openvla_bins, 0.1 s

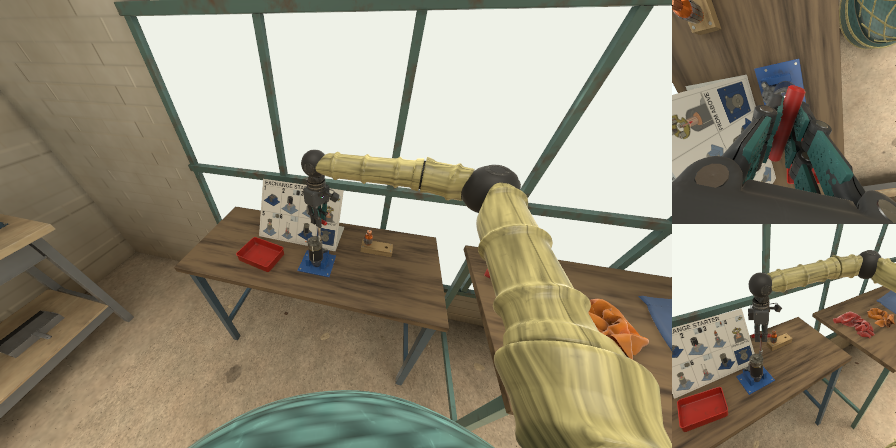R -67 -16 863, 0 76 64, -67 48 -56, 14. Camera 821, 0 -76 -64

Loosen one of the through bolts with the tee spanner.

128 128 128 128 158 153 0
